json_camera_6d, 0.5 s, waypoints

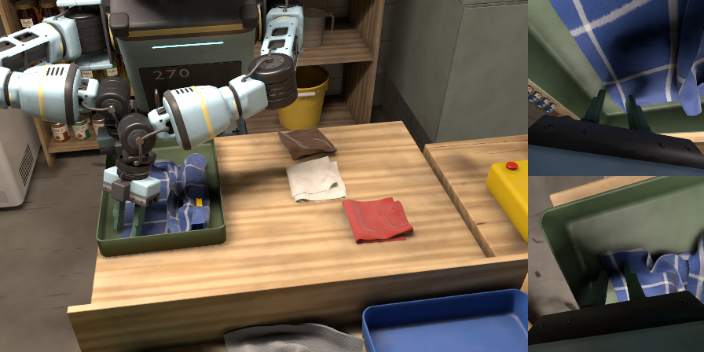R -317 -15 1338, 3 73 68, 99 -11 8, 30. L -289 109 1176, -17 92 35, 88 30 -36, 36. Base. Camera 832, -1 -78 -62
{"right": {"position": [-0.317, -0.015, 1.338], "rotation": [-0.134, -0.670, 0.730, 0.991, -0.114, 0.077], "gripper": 0.030}, "left": {"position": [-0.289, 0.109, 1.176], "rotation": [0.433, -0.247, 0.867, 0.885, 0.300, -0.356], "gripper": 0.036}, "base": [0.000, 0.000, 0.000]}

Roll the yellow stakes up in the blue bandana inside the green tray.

{"right": {"position": [-0.318, -0.013, 1.339], "rotation": [-0.134, -0.669, 0.731, 0.991, -0.113, 0.078], "gripper": 0.027}, "left": {"position": [-0.289, 0.110, 1.178], "rotation": [0.432, -0.246, 0.868, 0.885, 0.301, -0.355], "gripper": 0.032}, "base": [0.000, 0.000, 0.000]}
